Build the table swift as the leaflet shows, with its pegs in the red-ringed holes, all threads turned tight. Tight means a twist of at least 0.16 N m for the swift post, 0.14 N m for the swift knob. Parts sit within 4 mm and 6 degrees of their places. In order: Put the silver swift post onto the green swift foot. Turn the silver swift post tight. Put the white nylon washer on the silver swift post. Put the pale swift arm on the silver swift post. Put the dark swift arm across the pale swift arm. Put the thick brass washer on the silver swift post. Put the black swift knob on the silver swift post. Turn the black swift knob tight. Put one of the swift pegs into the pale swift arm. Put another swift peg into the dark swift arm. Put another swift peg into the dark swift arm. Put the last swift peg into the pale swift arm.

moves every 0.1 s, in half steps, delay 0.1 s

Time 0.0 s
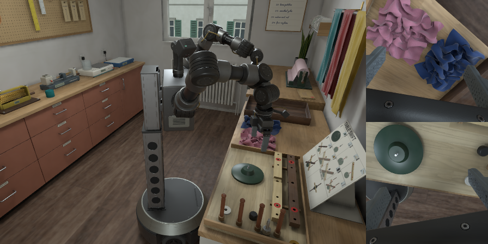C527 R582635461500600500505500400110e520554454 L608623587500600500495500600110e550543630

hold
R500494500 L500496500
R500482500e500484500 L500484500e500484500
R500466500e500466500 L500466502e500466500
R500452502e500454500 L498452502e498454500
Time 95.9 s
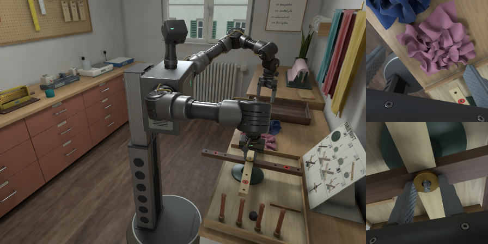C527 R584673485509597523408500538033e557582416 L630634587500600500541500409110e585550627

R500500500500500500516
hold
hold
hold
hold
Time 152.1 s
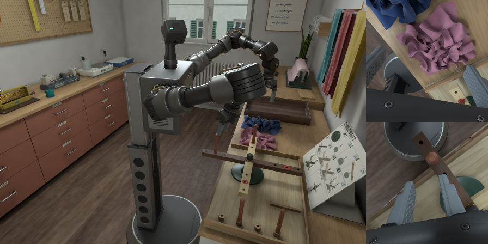C527 R548638488480596522572499569034e548555416 L630634587500600500541500409110e585550627

R552520377
R552522377
R552522377498502500500
R551522379
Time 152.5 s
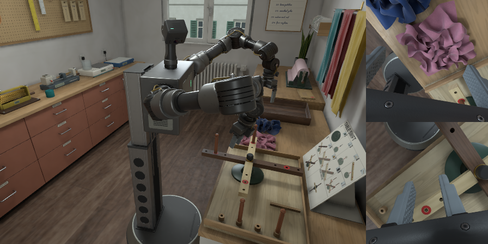C527 R559642464480595522572499569034e537559401 L630634587500600500541500409110e585550627

R554524377e475510476
R554524375
R554522377
R554522377498502500500
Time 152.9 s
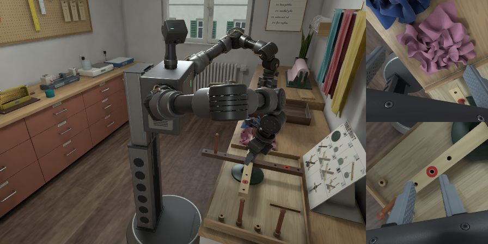C527 R570646439480595523573499568034e531562395 L630634587500600500541500409110e585550627

R554524377
R554524375
R551526381
R549534387e550520535
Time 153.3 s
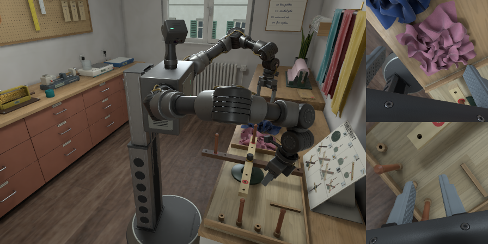C527 R580650414480595523574499568034e534565396 L630634587500600500541500409110e585550627

R542546410
R530562438
R516562467
R507548484
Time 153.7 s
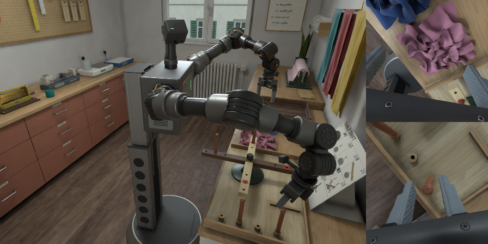C527 R587660398480595523574499568034e543571402 L630635587500600500541500409110e585550627

R502526496
R500510500
hold
hold
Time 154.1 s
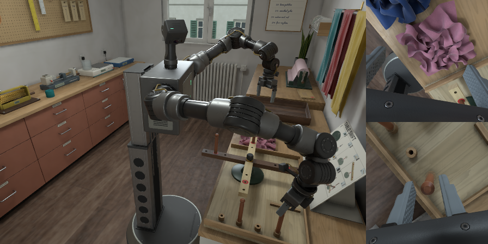C527 R588665397480595522574500568034e545576402 L630634587500600500541500409110e585550627

R500502502500502500500
hold
hold
R500510498
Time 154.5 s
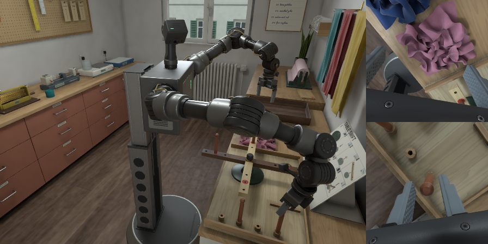C527 R588665397480595522574500567034e545576402 L630634587500600500541500409110e585550627

R500524498
R500546500
R500560500
R500562498
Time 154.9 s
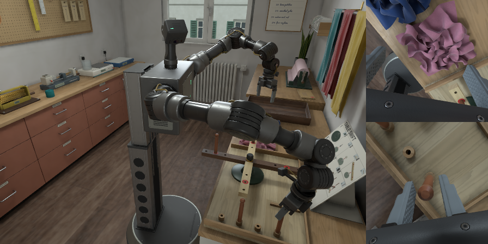C527 R588672397480595522574500567034e546579402 L630634587500600500541500409110e585550627

R500552498e506544500
R500536500
R500518500
R500506502
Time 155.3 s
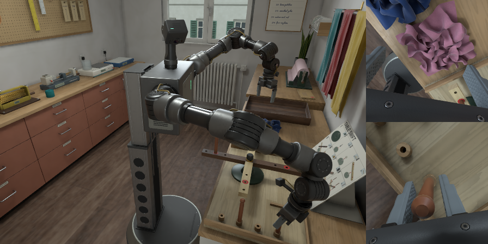C527 R588681397480595522574500567034e547588402 L630634587500600500541500409110e585550627

hold
hold
R500500498500500500466
hold
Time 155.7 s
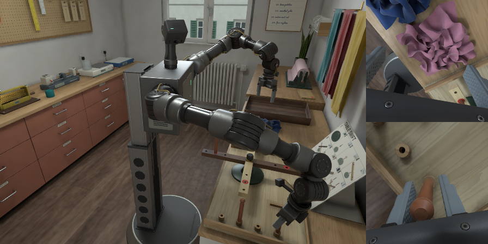C527 R588682397480595522574500567034e547588402 L630634587500600500541500409110e585550627

R500500500
hold
hold
hold
R500488500
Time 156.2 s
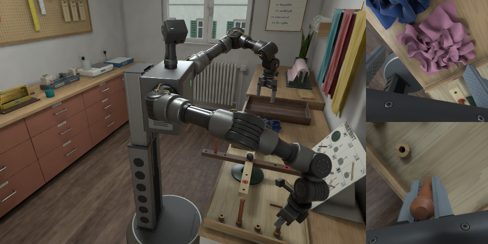C527 R588682397480595522574500567015e547588402 L630634587500600500541500409110e585550627

R500474500
R502446504
R505426514500502500500
R518422539500506500500
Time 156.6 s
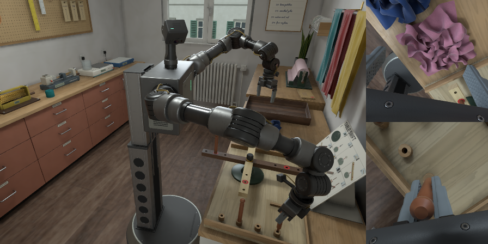C527 R588675397480596522574500567015e546585402 L630634587500600500541500409110e585550627

R530432570500510500500
R546454601500512502500
R557472620500514502500
R562480630500518500500e539486552
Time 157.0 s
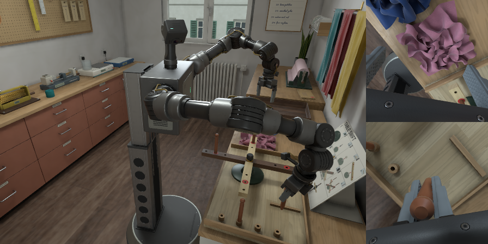C527 R595663413482596523579500561015e548576405 L630634587500600500541500409110e585550627

R562482630500518500500e539488556
R560480630502518500500e542494565
R560480630502518498500
R562480630500518498500
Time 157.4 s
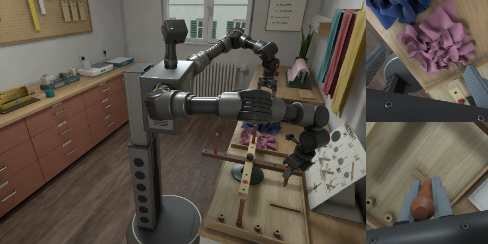C527 R608659439485596525586500551015e557575417 L630634587500600500541500409110e585550627

R560482626500518500500
R555488616500516500500e537498590
R544496597500514500500
R528502562
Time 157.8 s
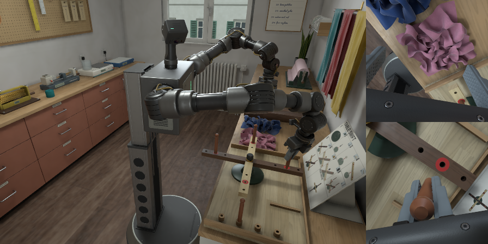C527 R620656464488596526591501540015e565575435 L630635587500600500541500409110e585550627

R514506529502504498500
R506506506
hold
hold
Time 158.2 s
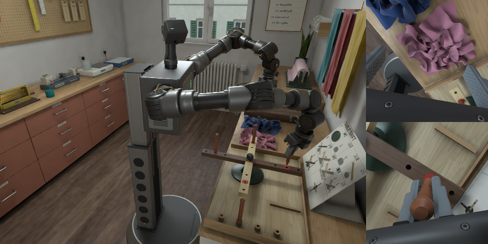C527 R623657470489596527593500538015e568577443 L630634587500600500541500409110e585550627

hold
hold
R500506500
R500512498
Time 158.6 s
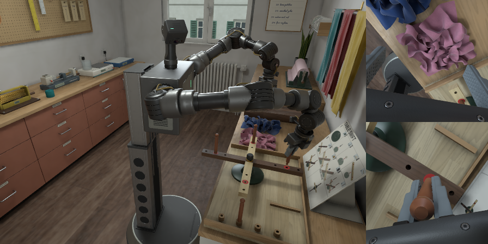C527 R623657470489596527593500538015e568577442 L630634587500600500541500409110e585550627

R500518498
R502522498
R502524500
R500524500
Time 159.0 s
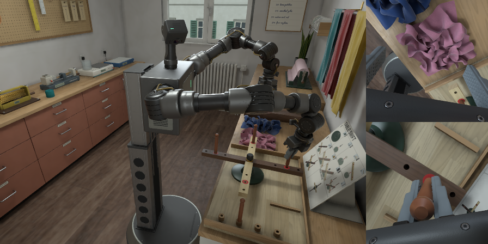C527 R623661470489595528593500538015e568579443 L630634587500600500541500409110e585550627

R500520500
R498514500
hold
hold
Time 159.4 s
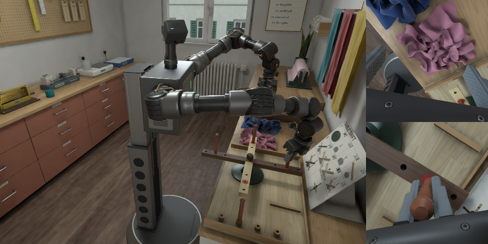C527 R623664470489596527593500538015e569582443 L630634587500600500541500409110e585550627

hold
hold
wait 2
R500500500500500500519
hold
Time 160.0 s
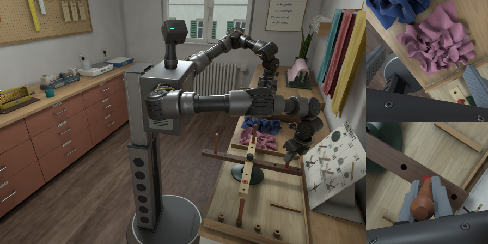C527 R623664470489596527593500538015e569582442 L630634587500600500541500409110e585550627

hold
hold
hold
hold
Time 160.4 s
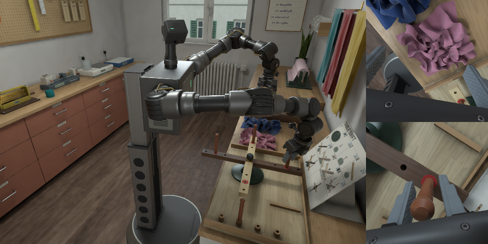C527 R623664470489596527593500538034e569582443 L630634587500600500541500409110e585550627

R500492500
R500476500
R500448500
R498416500
R494392496
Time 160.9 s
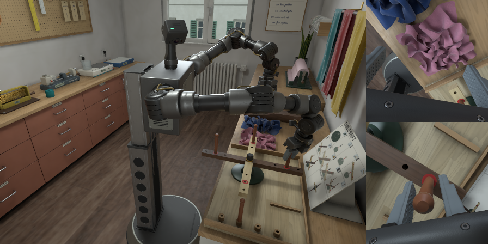C527 R623660470489596527593500538034e568579443 L630635587500600500541500409110e585550627

R489380491e480412507
R473396476e467414478
R451430457e456436433
R426468433
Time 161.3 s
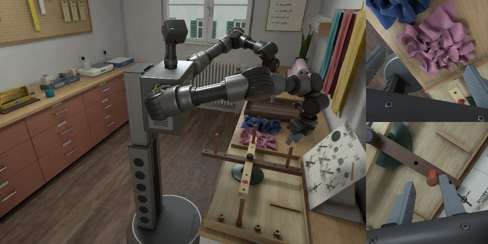C527 R621638468489596527593500538034e564562442 L630634587500600500541500409110e585550627

R413500419e433476378
R403520412500498502500e423488377
R401526414e423500387
R399528414e418512391
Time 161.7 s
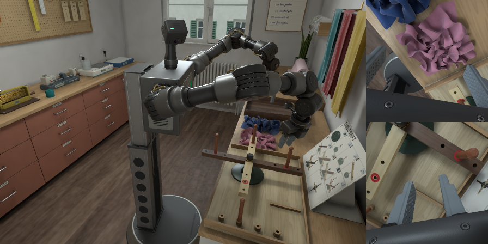C527 R604635453489596527592500538034e551557418 L630634587500600500541500409110e585550627

R401528414500498500500e414514401
R401528412e413516413
R401528412e409516420
R399528412
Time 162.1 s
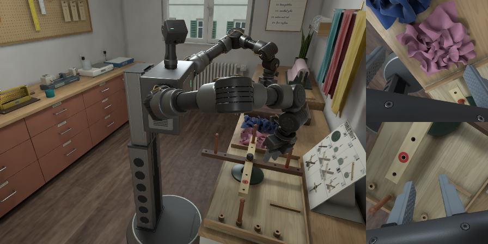C527 R584641435489596527592499539034e533559398 L630634587500600500541500409110e585550627

R401528412500498502500
R409536418
R420550429
R439566448
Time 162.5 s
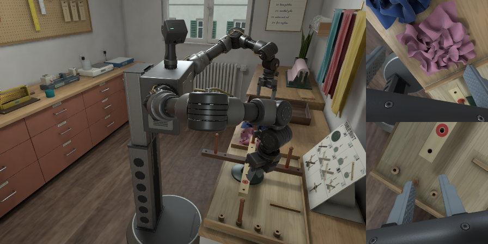C527 R564647418489596527592500540034e514565384 L630634587500600500541500409110e585550627

R464580468
R483574485
R496550496
R500526500
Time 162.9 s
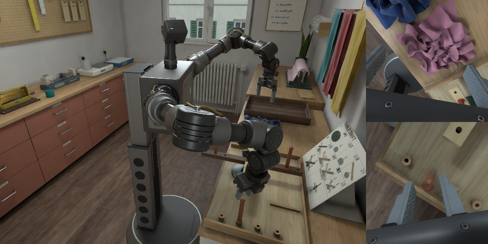C527 R556662410488595527592500540034e507573379 L630634587500600500541500409110e585550627

hold
hold
R500500500
hold
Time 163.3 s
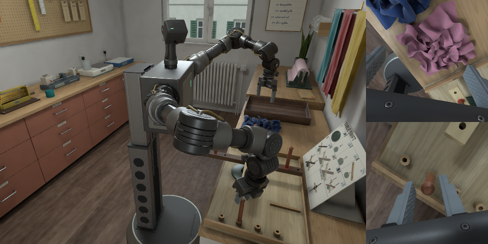C527 R555665410488596527592500540034e508575378 L630634587500600500541500409110e585550627

hold
hold
R500510500
R500524500e502522496
R500546500e504536494
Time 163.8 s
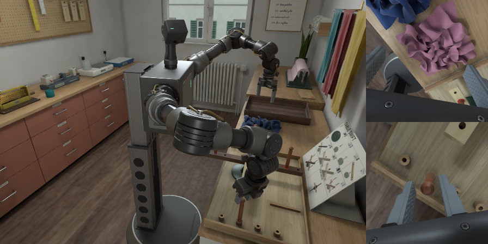C527 R556666410488596527592500540034e508576378 L630634587500600500541500409110e585550627

R500560500
R500564500
R500554500
R500536500e504528498
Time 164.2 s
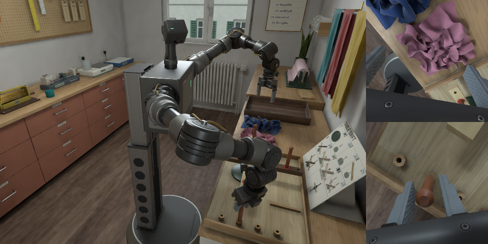C527 R556677410488596527592500540034e510583378 L630634587500600500541500409110e585550627

R500518500e498526498
Re496516498
hold
hold
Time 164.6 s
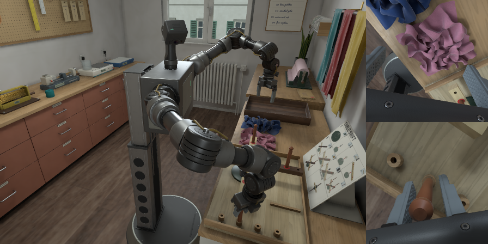C527 R556682410488596527592500540034e511588378 L630635587500600500541500409110e585550627

R500502502500500500466
hold
R500500500
hold
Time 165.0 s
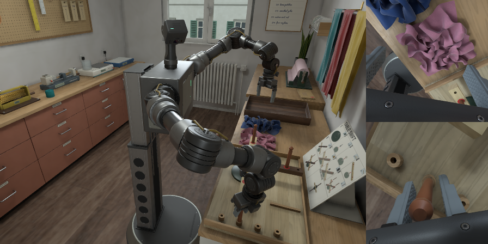C527 R556682410488596527592500540032e511588378 L630634587500600500541500409110e585550627

hold
hold
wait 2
R498490500
R500476502
